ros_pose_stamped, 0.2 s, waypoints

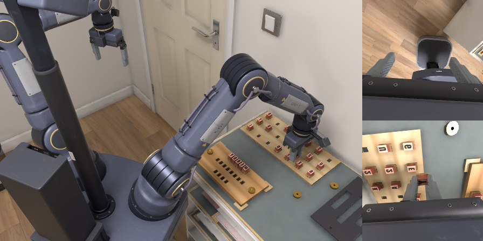R 406 -521 89, 1 0 -100, -87 50 -1, 19. L 405 185 332, 0 0 -100, 0 -100 0, 110. Base. Camera -423 -508 984, 65 33 -68, 41 -91 -5
right_pose: {position: {x: 0.4058, y: -0.5211, z: 0.0894}, orientation: {x: -0.500, y: 0.866, z: -0.003, w: 0.001}}
right_gripper: {position: 0.0188}
left_pose: {position: {x: 0.4051, y: 0.1854, z: 0.3321}, orientation: {x: -1.000, y: 0.000, z: 0.001, w: 0.001}}
left_gripper: {position: 0.1100}
base: {forward: 0.0000, left: 0.0000, turn_left: 0.000}

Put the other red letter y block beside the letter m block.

right_pose: {position: {x: 0.3721, y: -0.4748, z: 0.0908}, orientation: {x: -0.500, y: 0.866, z: 0.000, w: 0.000}}
right_gripper: {position: 0.0000}
left_pose: {position: {x: 0.4050, y: 0.1857, z: 0.3322}, orientation: {x: -1.000, y: 0.000, z: 0.001, w: 0.000}}
